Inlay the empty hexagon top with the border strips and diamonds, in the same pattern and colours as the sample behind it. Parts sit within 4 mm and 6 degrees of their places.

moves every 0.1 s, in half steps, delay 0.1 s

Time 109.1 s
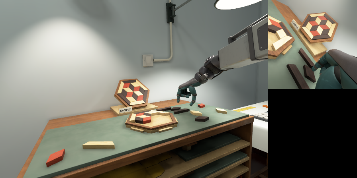C508 R568547430491599507427489568031t516513622i515582623m506536587r492531578l482532570e594495386

R587500556498528495500
R584502555497528497500
R580508553495526496500
R565518543497524497500
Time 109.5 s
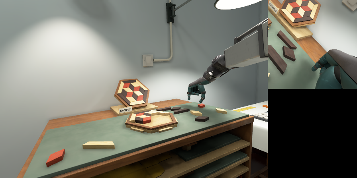C508 R586547441494600506442492581031t516513622i515582623m506536587r492531578l482532570e605494394

R544524530499520497500
R523522518499514497500
R509514510499508497500
R501508503
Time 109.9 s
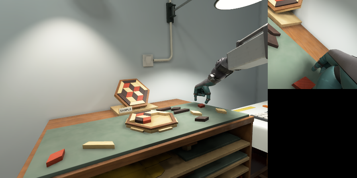C508 R597551448496600504454495589031t516513622i515582623m506536587r492531578l482532570e611497399

hold
R498500499501500498500
hold
hold
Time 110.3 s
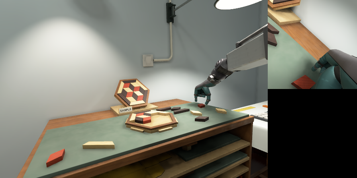C508 R598552448497600504455495589031t516513622i515582623m506536587r492531578l482532570e611498400

R499516502500502500500t499501500i500496500
R499530502t499504500i500493500
R499530502t499508500i500490500
R499518502t500511500i500489500
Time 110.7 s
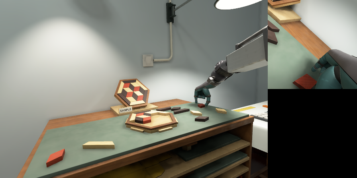C508 R598554448497600504456495590030t515513622i515581623m506536587r492531578l482532570e610501399

R498510499i500489500
Ri500496500
Rt500507500i500496500
Rt501508500i500499500
